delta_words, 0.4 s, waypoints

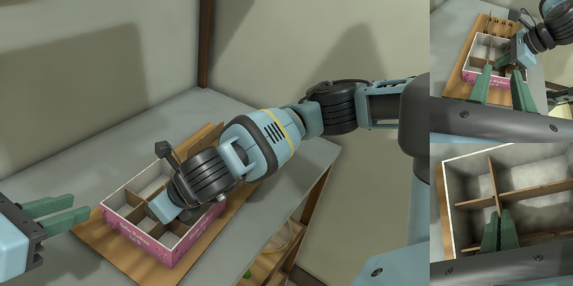R -88 505 423, -47 82 32, 56 0 83, 2. L -183 358 296, 53 40 75, 82 -1 -57, 28. Base. Camera 559, 4 61 79, 100 -6 0

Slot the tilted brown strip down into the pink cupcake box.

R down 1 tipaway 0 open 22 L away 1 tipaway 0 B499500500
